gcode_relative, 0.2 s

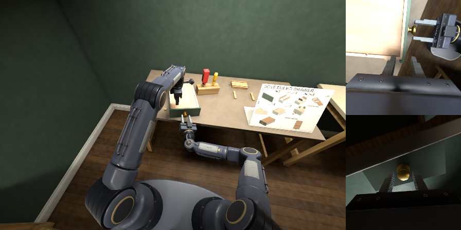R 629 19 847, 97 25 0, -24 95 22, 44. L 657 91 973, 0 0 -100, -97 -25 0, 36. Base. Camera 50 13 1582, 62 11 -78, 17 -99 0

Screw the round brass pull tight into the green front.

T1 G91 G1 X-20.1 Y-5.3 Z0.4 A6.4 B1.9 C0.3 S44.1
